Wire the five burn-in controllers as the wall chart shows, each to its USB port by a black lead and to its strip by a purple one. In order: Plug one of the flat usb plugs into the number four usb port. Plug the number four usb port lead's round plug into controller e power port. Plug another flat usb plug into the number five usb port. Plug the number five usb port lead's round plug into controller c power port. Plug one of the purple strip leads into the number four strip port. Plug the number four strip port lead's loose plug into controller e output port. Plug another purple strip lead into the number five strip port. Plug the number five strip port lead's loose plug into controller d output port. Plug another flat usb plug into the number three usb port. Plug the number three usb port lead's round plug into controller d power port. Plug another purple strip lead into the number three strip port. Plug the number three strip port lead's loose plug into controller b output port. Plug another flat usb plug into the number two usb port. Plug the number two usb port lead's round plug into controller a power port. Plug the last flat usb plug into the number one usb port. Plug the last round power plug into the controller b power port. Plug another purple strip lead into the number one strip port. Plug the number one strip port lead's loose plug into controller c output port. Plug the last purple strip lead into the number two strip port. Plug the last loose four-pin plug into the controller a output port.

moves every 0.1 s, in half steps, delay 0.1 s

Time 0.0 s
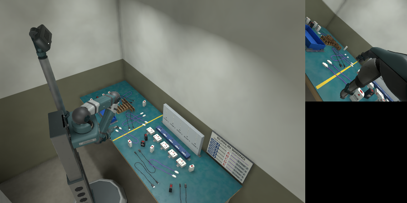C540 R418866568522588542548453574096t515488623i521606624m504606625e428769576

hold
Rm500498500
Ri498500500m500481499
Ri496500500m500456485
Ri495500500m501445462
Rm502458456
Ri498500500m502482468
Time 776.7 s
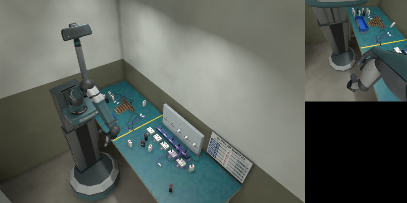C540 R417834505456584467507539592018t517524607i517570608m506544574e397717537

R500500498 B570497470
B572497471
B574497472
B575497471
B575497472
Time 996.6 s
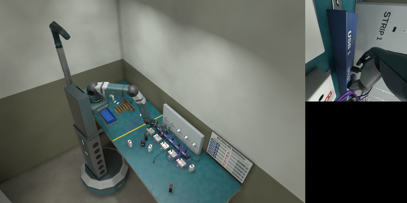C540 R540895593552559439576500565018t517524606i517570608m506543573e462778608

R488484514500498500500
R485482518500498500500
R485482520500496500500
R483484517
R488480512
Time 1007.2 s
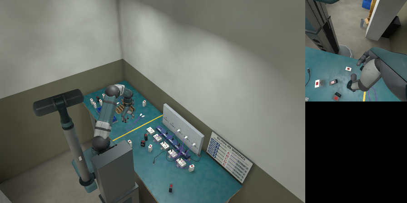C540 R457834576550584477416539463018t517524606i517570608m506543574e436725536

B500500442
B500500434
B500500427
B500500423
B500500421
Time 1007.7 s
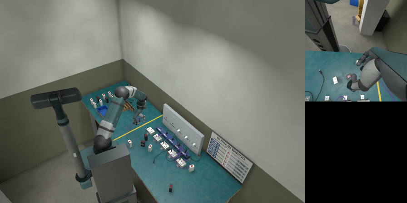C540 R483834566543584467410539483018t517524606i517570608m506543574e452725532

B500500422
B500500424
B500500429
B500500436
B499500445
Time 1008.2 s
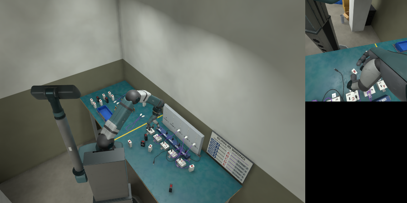C540 R512834546531584455409539510018t517524606i517570608m506543574e474725521

B499500457
B500500469
B500500482
R497500504
hold
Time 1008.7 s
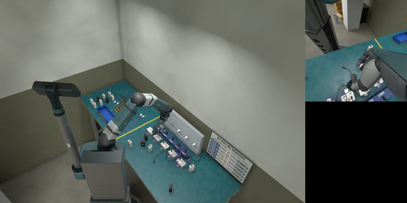C540 R520835537527584453410539519018t517524606i517570608m506543574e479725516

hold
hold
hold
hold
R498510498497500504500t500501500i500499500
R497522495495500507500t501505498i501494498m500500498
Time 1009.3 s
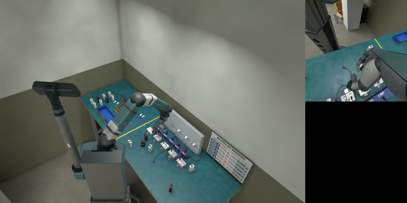C540 R520835537527584452410539519018t517524606i517570608m506543574e480725517

R493540491490502513500t500502499i500497499m500500499
R490556486485502518500t501507498i501493498m500500497
R487574482480502525500t500498501i500502501m500500501
R485582481477502527500t500498501
R483588479477502529500
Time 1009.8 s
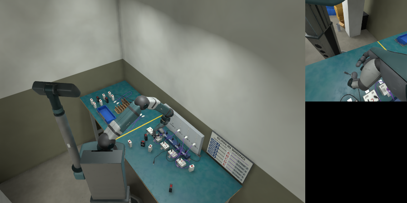C540 R517848533512580441405526516012t517528605i518566607m506543573e489743523

R483588479479500529500
R483588479479500527500
R483588483480502525500
R486588486483502519500
R489586490488500514500
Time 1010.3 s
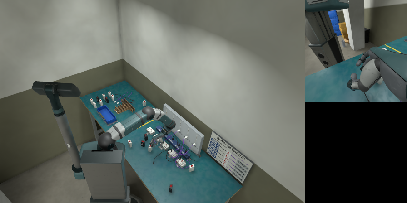C540 R512871528493568427401505514015t517526606i517568607m506543574e496775527

R493586495495500507500
R496582497497500504500
R498574500
R498564502
R498546502
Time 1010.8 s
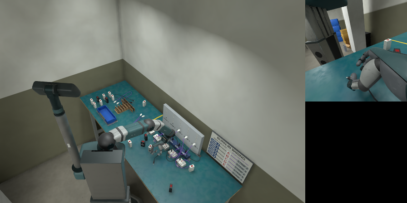C540 R511892526488564424401499515015t517526606i517568607m506543574e495801526

R500528502
R500512502
R500504500
hold
hold
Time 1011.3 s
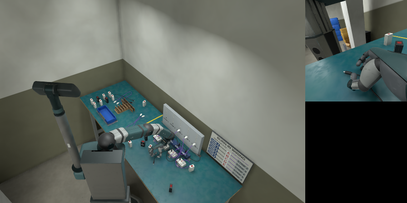C540 R510897526489564424401500514015t517526606i517568607m506543574e493805525

hold
R500488500
R500472500
R500448500
R500426500
R500406500
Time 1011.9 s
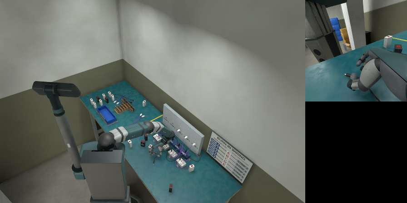C540 R510890526489564424401500514015t517526606i517568607m506543574e496792527

R500394500500500500500
R500388500
R500390500500500500500
R500400502503500494500
R499412506508498489500
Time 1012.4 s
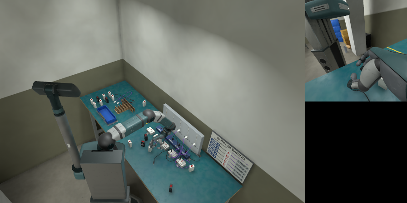C540 R510862527490565425401501514015t517526606i517568607m506543574e495763527

R496428512513496484500
R494440513518496479500
R493448515520496475500
R493452517523496471500
R493456517525494472500
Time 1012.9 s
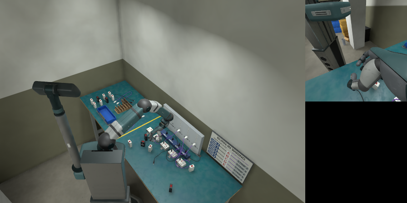C540 R509846531506576435402518512015t517526606i517568607m506543574e485737523

R493456517525494474500
R493460515522496477500
R496466512517496481500
R497476508514498486500
R499484506510498491500
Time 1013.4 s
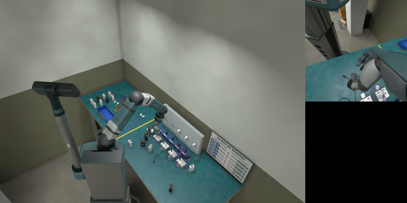C540 R508836536527583452408537513015t517526606i517568607m506543574e474721517

R500492502
R500498500502500498500
hold
hold
hold
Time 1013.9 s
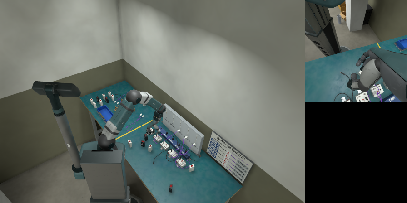C540 R508835536530584454409540514015t517526606i517568607m506543574e473719516

hold
B504500496
B515500486
B530499473
R503502507 B544499461
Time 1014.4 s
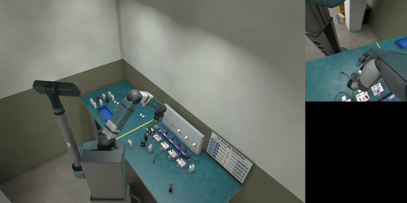C540 R511834538528584454410540517015t517526606i517568607m506543574e475719520

B554498454
R502500502 B558497449
B557497449
B550498457
B539499468
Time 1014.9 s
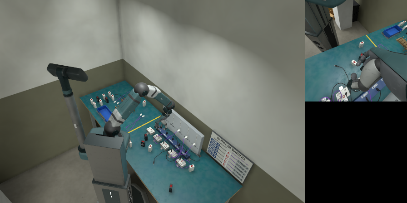C540 R526835552519584449414539533015t517526606i517568607m506543574e487719539

B524499479
R497498495500500500500
R497498495
hold
R500500502
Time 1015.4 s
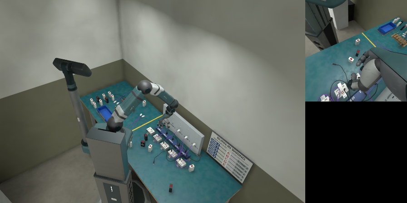C540 R529834554517584448415539536015t517526606i518568607m506543574e490719544

hold
hold
hold
R499508494500502502500
R496518485497504508500
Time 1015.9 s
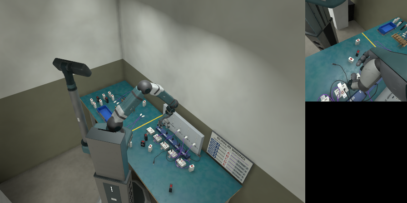C540 R529835554517584448415539536015t517526606i518568607m506543574e490720544

R494532473494506513500
R492546462491508517500
R488560451488512522500
R483570446488514526500
R481574444487514528500
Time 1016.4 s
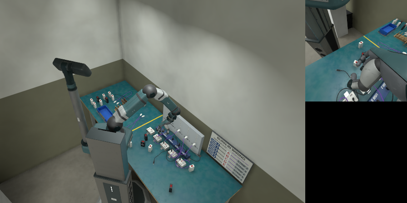C540 R525848543497580440413527541015t517526606i517568607m506543574e501732543

R479576446489514529500
R476576447489514531500
R474576449491512529500
R475576455491512527500
R476576462492512523500
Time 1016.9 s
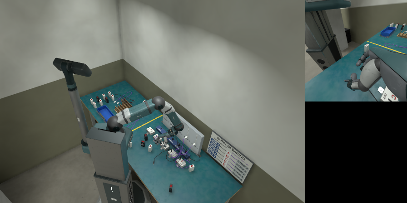C540 R518867529469570436414508550015t517526606i517568607m506543574e515756537

R481578470495508519500
R485576481498506514500
R491576490
R496576497
R498568502
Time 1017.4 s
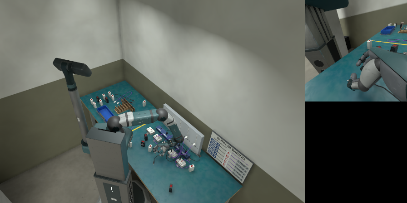C540 R514886524458564435416500554015t517526606i517568607m506543574e520775534

R500556502
R500540502
R500526500
hold
R500504500500500500500
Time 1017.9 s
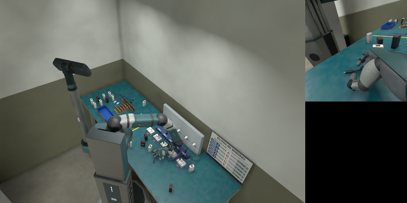C540 R514897524459564435416500554015t517526606i517568607m506543574e519788534

hold
hold
R500488502
R500472502
R500450500
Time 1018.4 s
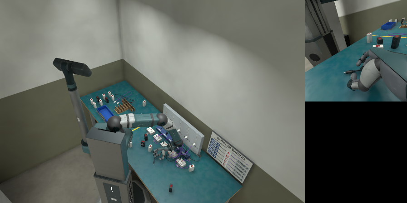C540 R514895524459564435416500554015t517526606i517568607m506543574e520786535

R500432500
R500412500
R500400500
R500394500
R500394502500500500500
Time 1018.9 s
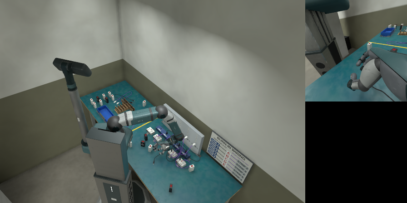C540 R514872524460565435415500553015t517526606i517568607m506543574e518763534

R501404508501498496500
R499414516501496492500
R500430526502492486500
R500442536505488481500
R499454544508484475500
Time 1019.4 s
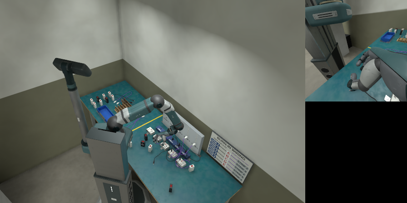C540 R515851529471570435413509548015t517526606i517568607m506543574e509740537

R498458548511484471500
R496462550511484471500
R494462550513482472500
R492462547515482472500
R491462545514484474500
